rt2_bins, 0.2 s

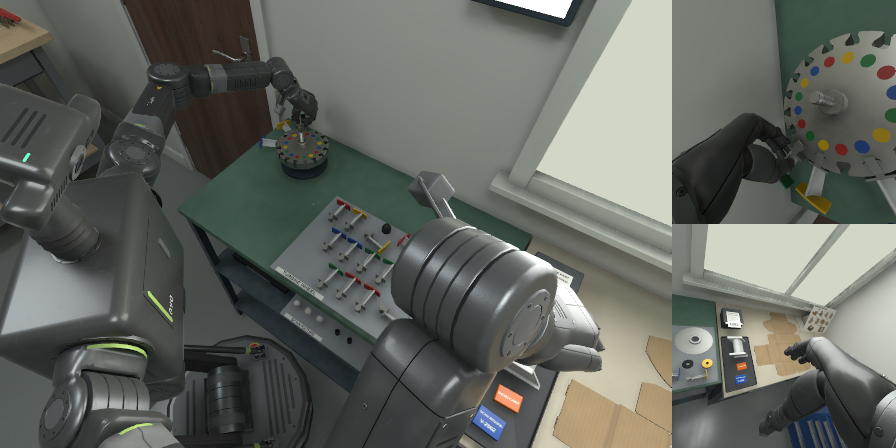R 501 -285 542, 0 0 -100, 100 0 0, 96, tips 15 -12 123, 21 106 124, 4 106 125, -13 107 122, -28 104 102. L 406 679 93, -21 38 -90, -93 20 30, 1, tips 16 -39 124, 24 -55 125, 6 -54 125, -10 -43 56, -22 -42 51. Base. Camera 299 -385 943, 12 58 -80, 98 -22 -1

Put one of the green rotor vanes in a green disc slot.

0 128 128 128 128 128 128 0 128 128 128 128 128 128 128 128 128 128 128 128 128 128 128 128 127 122 127 129 129 255 128 128 128 128 128 128 128 128 128 128 128 128 128 128 128 128 128 128
